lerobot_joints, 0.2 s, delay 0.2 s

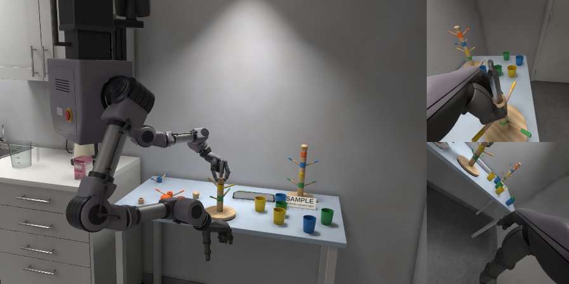R joints -37 13 120 2 -37 -5, 303 -328 914, 17 -17 -97, 97 22 13, 96, tips 15 -12 123, 26 105 124, 5 106 125, -11 40 66, -27 37 59. L joints 47 -5 44 34 -65 -21, 673 83 989, -19 -41 -89, -91 42 0, 24, tips 15 -26 124, 22 -64 126, 5 -65 126, -12 -42 56, -28 -40 52. Torso joints 616. Base. Camera -505 -1228 1568, 63 74 -22, 76 -65 3
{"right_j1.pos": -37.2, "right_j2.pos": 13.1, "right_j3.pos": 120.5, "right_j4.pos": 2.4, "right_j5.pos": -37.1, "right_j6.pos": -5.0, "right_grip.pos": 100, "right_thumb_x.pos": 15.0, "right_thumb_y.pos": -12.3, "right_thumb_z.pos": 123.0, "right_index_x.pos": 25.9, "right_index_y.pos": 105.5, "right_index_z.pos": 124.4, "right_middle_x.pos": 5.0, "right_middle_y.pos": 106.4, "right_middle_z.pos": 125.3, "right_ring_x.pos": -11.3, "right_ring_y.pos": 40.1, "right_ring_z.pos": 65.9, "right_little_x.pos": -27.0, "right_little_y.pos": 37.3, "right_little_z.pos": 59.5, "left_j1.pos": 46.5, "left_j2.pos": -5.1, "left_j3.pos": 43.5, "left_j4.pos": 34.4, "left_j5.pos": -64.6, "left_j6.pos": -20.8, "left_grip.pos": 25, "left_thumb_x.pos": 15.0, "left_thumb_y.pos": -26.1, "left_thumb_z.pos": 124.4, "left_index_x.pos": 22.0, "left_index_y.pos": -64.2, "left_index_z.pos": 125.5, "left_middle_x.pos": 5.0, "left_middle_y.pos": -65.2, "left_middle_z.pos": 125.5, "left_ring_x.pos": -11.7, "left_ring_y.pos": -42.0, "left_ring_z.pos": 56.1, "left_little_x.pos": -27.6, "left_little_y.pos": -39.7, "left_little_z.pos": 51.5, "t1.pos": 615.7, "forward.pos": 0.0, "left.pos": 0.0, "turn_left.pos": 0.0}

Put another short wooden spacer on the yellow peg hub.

{"right_j1.pos": -37.2, "right_j2.pos": 13.1, "right_j3.pos": 120.5, "right_j4.pos": 2.4, "right_j5.pos": -37.1, "right_j6.pos": -4.9, "right_grip.pos": 100, "right_thumb_x.pos": 15.0, "right_thumb_y.pos": -12.0, "right_thumb_z.pos": 123.1, "right_index_x.pos": 25.9, "right_index_y.pos": 105.4, "right_index_z.pos": 124.4, "right_middle_x.pos": 5.0, "right_middle_y.pos": 106.3, "right_middle_z.pos": 125.3, "right_ring_x.pos": -11.2, "right_ring_y.pos": 39.6, "right_ring_z.pos": 66.4, "right_little_x.pos": -26.9, "right_little_y.pos": 37.3, "right_little_z.pos": 59.4, "left_j1.pos": 46.7, "left_j2.pos": -5.1, "left_j3.pos": 42.5, "left_j4.pos": 34.5, "left_j5.pos": -63.8, "left_j6.pos": -21.3, "left_grip.pos": 9, "left_thumb_x.pos": 16.1, "left_thumb_y.pos": -38.4, "left_thumb_z.pos": 121.6, "left_index_x.pos": 21.0, "left_index_y.pos": -57.3, "left_index_z.pos": 123.5, "left_middle_x.pos": 5.0, "left_middle_y.pos": -59.9, "left_middle_z.pos": 123.8, "left_ring_x.pos": -11.5, "left_ring_y.pos": -41.2, "left_ring_z.pos": 56.4, "left_little_x.pos": -27.4, "left_little_y.pos": -39.8, "left_little_z.pos": 51.5, "t1.pos": 615.7, "forward.pos": 0.0, "left.pos": 0.0, "turn_left.pos": 0.0}
